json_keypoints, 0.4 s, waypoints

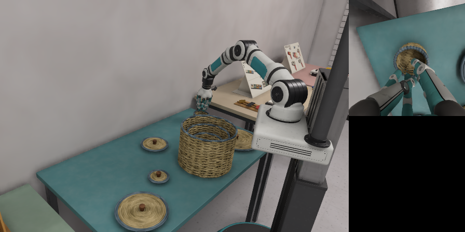R 536 -539 870, 10 -11 -99, -9 99 -12, 35, tips 0 24 131, 24 -3 155, 14 21 155, -13 23 155, -25 -1 155. Base. Camera 167 1210 1621, 28 -86 -43, -94 -34 7
{"arm": {"points": [523.8, -525.1, 989.1, 538.4, -565.8, 873.9, 533.5, -511.7, 867.1], "thumb": [0.0, 24.2, 131.3], "index": [23.5, -3.2, 154.6], "middle": [14.4, 21.2, 155.1], "ring": [-13.3, 22.7, 155.3], "little": [-24.9, -1.1, 154.7]}, "base": [0.0, 0.0, 0.000]}

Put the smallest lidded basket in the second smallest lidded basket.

{"arm": {"points": [531.4, -533.3, 980.8, 538.9, -565.7, 862.3, 533.7, -511.7, 859.7], "thumb": [0.0, 25.8, 130.1], "index": [25.5, -3.5, 155.7], "middle": [13.7, 20.0, 154.8], "ring": [-12.8, 22.1, 155.2], "little": [-27.7, -1.7, 155.8]}}
